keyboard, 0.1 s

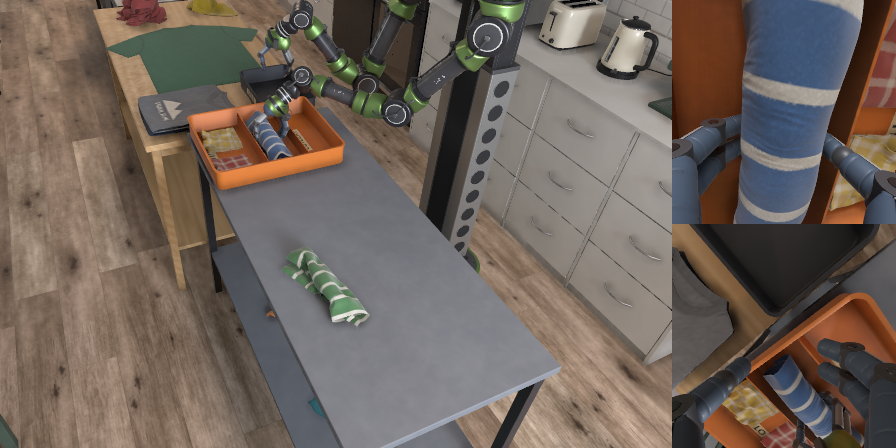R -177 891 1875, -14 99 2, 98 14 -17, 59, tips 0 -38 145, 12 38 147, -12 38 146. L -185 1041 1659, -27 95 -15, -84 -31 -45, 61, tips 0 38 145, 12 -39 147, -12 -41 147. Base. Camera 1083, 4 65 76, 100 -5 0

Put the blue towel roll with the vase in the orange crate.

L> f2 x15
